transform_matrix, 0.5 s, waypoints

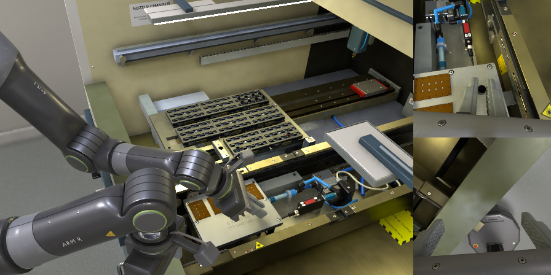R 596 65 1034, 0 0 -100, 0 -100 0, 110. L 698 347 950, 61 35 -71, 50 -86 0, 11. Camera 780 -203 1618, -28 71 -64, 93 38 1
right matrix: 1.000 -0.001 -0.003 0.596 -0.001 -1.000 -0.002 0.065 -0.003 0.002 -1.000 1.034; gripper: 0.110
left matrix: 0.613 0.502 0.610 0.698 0.356 -0.865 0.354 0.347 0.705 0.000 -0.709 0.950; gripper: 0.011

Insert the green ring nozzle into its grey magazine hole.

right matrix: 1.000 -0.001 -0.001 0.596 -0.001 -1.000 -0.001 0.065 -0.001 0.001 -1.000 1.034
left matrix: 0.608 0.513 0.605 0.687 0.364 -0.858 0.362 0.375 0.705 0.000 -0.709 0.993; gripper: 0.000
